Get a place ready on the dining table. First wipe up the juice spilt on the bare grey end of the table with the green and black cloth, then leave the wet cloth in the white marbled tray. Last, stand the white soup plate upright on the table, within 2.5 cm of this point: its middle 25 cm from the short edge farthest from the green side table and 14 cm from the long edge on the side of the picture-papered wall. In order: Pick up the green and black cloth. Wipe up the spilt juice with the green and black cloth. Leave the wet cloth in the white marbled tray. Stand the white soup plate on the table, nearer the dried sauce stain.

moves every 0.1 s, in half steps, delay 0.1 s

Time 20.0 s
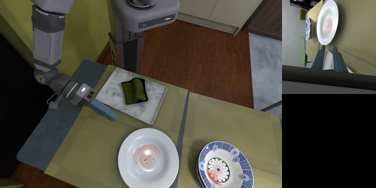C561 R486635300579551465452586517025e461538360

R494556447495524478500
R503558467497516485500
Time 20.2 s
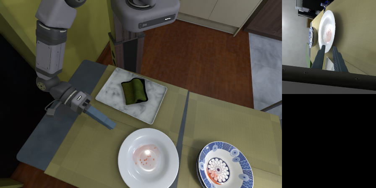C561 R484640291580540455465592519025e459548359

R506544482496510492500
R506524492498506496500
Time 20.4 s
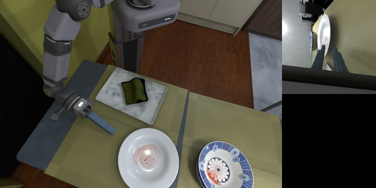C561 R485646288579535450470594519025e459558358

R502510497
R500502500
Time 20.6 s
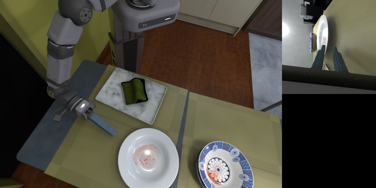C561 R485648288579534449472594519025e459562358

hold
R503500500
